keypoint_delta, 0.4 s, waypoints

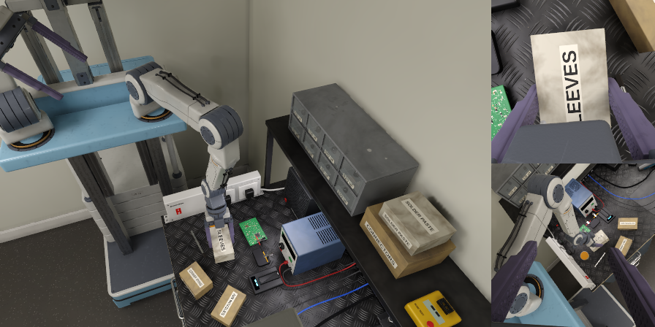R -346 337 556, 68 73 6, -38 42 -82, 80. L -89 1047 595, 7 95 -29, -97 0 -24, 69. Camera 1122, 0 73 69, 100 0 0

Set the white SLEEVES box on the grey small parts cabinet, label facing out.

R500500500 L522337509527512518510500540
